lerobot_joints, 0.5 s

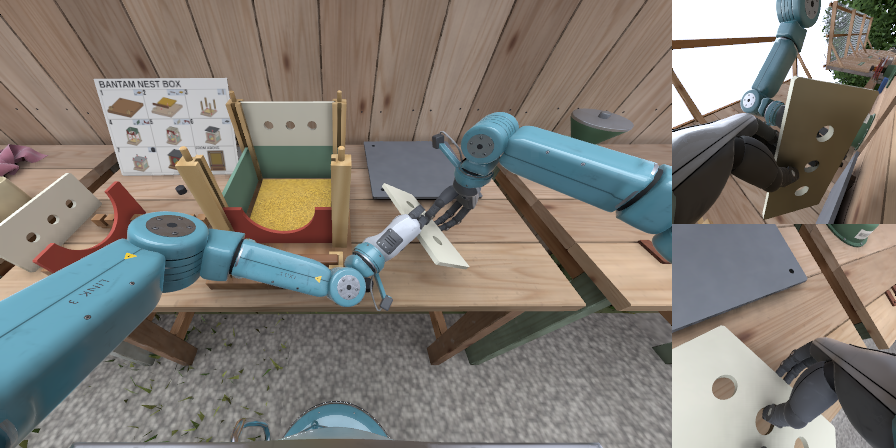R joints 89 45 -83 89 80 -93 117, 528 -239 84, -17 52 -84, 24 -81 -54, 40, tips 14 16 124, 24 71 126, 6 71 125. L joints 77 6 -112 93 -53 -59 104, 502 -172 119, 77 -50 -39, -12 49 -86, 8, tips 15 -34 124, 24 -57 126, 7 -57 125. Torso joints 292. Base. Head 0 48. Camera 153 0 495, 67 0 -74, 0 -100 0
{"right_j1.pos": 88.8, "right_j2.pos": 44.9, "right_j3.pos": -83.2, "right_j4.pos": 89.4, "right_j5.pos": 80.1, "right_j6.pos": -92.7, "right_j7.pos": 117.1, "right_grip.pos": 42, "right_thumb_x.pos": 14.1, "right_thumb_y.pos": 15.8, "right_thumb_z.pos": 124.3, "right_index_x.pos": 24.0, "right_index_y.pos": 70.8, "right_index_z.pos": 125.5, "right_middle_x.pos": 6.2, "right_middle_y.pos": 70.8, "right_middle_z.pos": 125.2, "left_j1.pos": 76.6, "left_j2.pos": 5.8, "left_j3.pos": -111.5, "left_j4.pos": 92.9, "left_j5.pos": -53.0, "left_j6.pos": -59.5, "left_j7.pos": 104.0, "left_grip.pos": 8, "left_thumb_x.pos": 15.1, "left_thumb_y.pos": -34.4, "left_thumb_z.pos": 124.3, "left_index_x.pos": 24.0, "left_index_y.pos": -57.2, "left_index_z.pos": 125.5, "left_middle_x.pos": 6.9, "left_middle_y.pos": -57.1, "left_middle_z.pos": 125.3, "t1.pos": 292.1, "forward.pos": 0.0, "left.pos": 0.0, "turn_left.pos": 0.0, "pan.pos": 0.0, "tilt.pos": 48.0}

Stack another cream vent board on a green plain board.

{"right_j1.pos": 88.8, "right_j2.pos": 44.9, "right_j3.pos": -83.2, "right_j4.pos": 89.3, "right_j5.pos": 80.2, "right_j6.pos": -92.7, "right_j7.pos": 117.0, "right_grip.pos": 26, "right_thumb_x.pos": 15.4, "right_thumb_y.pos": 38.6, "right_thumb_z.pos": 119.4, "right_index_x.pos": 22.2, "right_index_y.pos": 59.2, "right_index_z.pos": 122.8, "right_middle_x.pos": 5.5, "right_middle_y.pos": 60.3, "right_middle_z.pos": 122.2, "left_j1.pos": 76.6, "left_j2.pos": 5.8, "left_j3.pos": -111.5, "left_j4.pos": 92.9, "left_j5.pos": -53.0, "left_j6.pos": -59.5, "left_j7.pos": 104.0, "left_grip.pos": 0, "left_thumb_x.pos": 17.3, "left_thumb_y.pos": -58.2, "left_thumb_z.pos": 114.9, "left_index_x.pos": 20.8, "left_index_y.pos": -43.9, "left_index_z.pos": 120.1, "left_middle_x.pos": 5.9, "left_middle_y.pos": -46.1, "left_middle_z.pos": 119.5, "t1.pos": 292.1, "forward.pos": 0.2, "left.pos": 0.1, "turn_left.pos": 0.0, "pan.pos": 0.0, "tilt.pos": 48.0}
